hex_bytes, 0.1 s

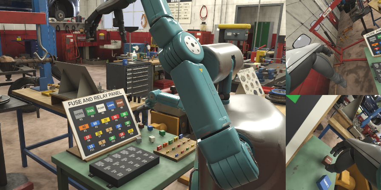R 0 586 1597, -1 100 2, -66 -2 75, 40, tips 15 19 124, 24 74 125, 6 74 126. L -118 31 882, -10 100 2, 98 10 -19, 96, tips 15 12 123, 21 -106 124, 4 -106 125. Base. Camera 639, 0 25 97, 100 -2 0

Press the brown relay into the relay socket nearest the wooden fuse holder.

800800826800800800951800800800800800800800800800800800800800800800000800800800800800800800800800800800800
